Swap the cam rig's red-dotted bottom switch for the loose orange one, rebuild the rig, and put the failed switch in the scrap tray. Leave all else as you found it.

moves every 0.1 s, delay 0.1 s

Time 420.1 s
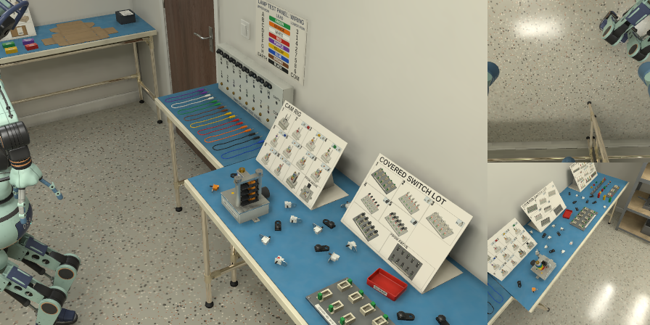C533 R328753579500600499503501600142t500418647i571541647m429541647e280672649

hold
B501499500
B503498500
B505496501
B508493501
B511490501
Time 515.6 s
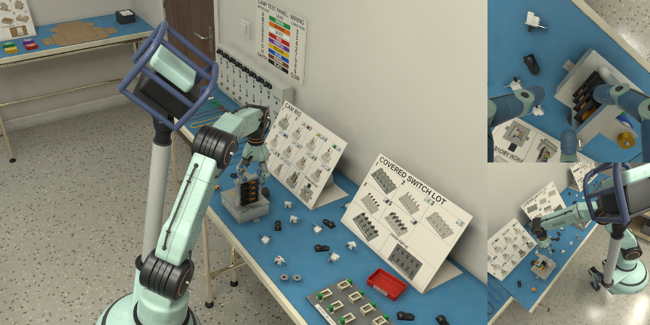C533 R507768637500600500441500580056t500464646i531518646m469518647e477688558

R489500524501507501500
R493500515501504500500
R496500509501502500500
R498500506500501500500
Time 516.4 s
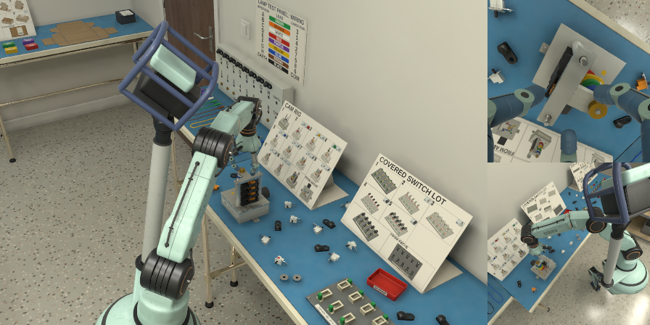C533 R502768650500600500451500587056t500464646i531518646m469518647e475695568

R500522501
R500523501
R500518500
R500510499
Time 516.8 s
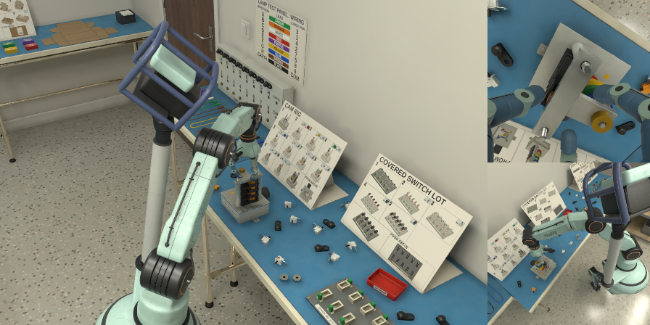C533 R502775651500600500451500587056t500464646i531518646m469518647e476696569

hold
hold
hold
Rt500511500i491494500m510494500
hold
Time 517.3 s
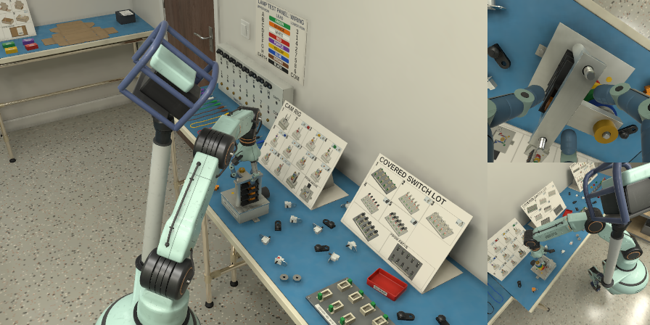C533 R502777651500600501451499587056t500464646i531518646m469518647e476697569

Rt500511500i490494500m510494500
Rt500501500i498499500m503499499
Rt500505498i493496497m508496496
Rt500510496i487493494m514492493
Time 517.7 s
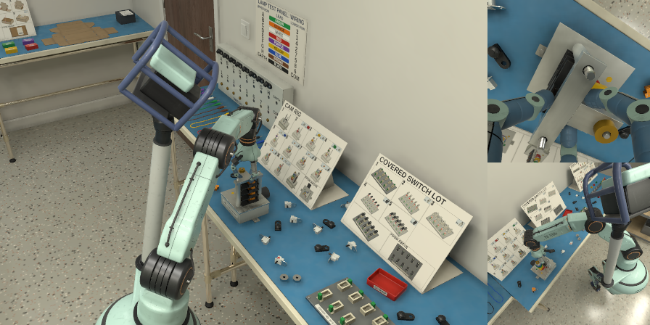C533 R502777651500600501451499587036t500474646i523513646m478513647e476697569

Rt500514494i484491492m517490491
Rt500510496i488493495m512492495
R500495500i489494495
R500487500t500509497
R500479499500499500500
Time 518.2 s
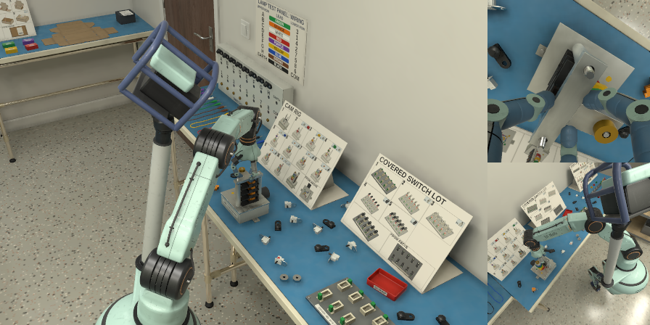C533 R502776651500600500451500587032t500476645i521512645m479512646e476696569

R501472498
R506478487500496500500t500511495i488492494m514491493
R514493469500491500500t500512495i486491493m516490492
R519505457500488500500t500514494i484490492m517489491
